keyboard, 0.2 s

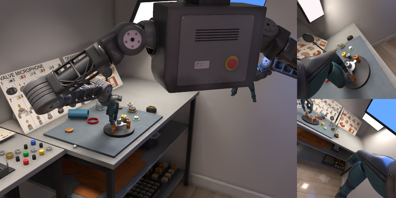R 493 569 1516, 0 100 0, -73 -1 68, 96, tips 15 -12 123, 21 106 124, 4 106 125, -13 107 122. L -146 656 1376, 0 100 -1, -23 -1 -97, 9, tips 15 -30 124, 15 -66 125, 6 -44 74, -10 -40 65. Base. Camera 738, 1 37 93, 100 -3 0

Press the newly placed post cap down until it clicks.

L> thumb 0 1 0 index 0 2 0
